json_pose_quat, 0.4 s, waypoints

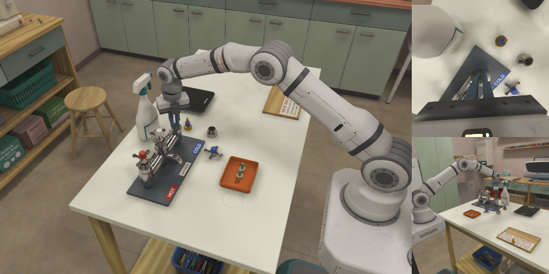R 749 -131 113, 0 0 -100, -76 -65 0, 9. Base. Camera 279 728 900, 28 -70 -66, -93 -36 -1
{"arm": {"position": [0.749, -0.131, 0.113], "rotation": [0.000, -0.908, 0.418, -0.001], "gripper": 0.009}, "base": [0.000, 0.000, 0.000]}

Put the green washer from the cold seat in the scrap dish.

{"arm": {"position": [0.721, -0.121, 0.161], "rotation": [0.001, -0.906, 0.422, -0.003], "gripper": 0.007}}
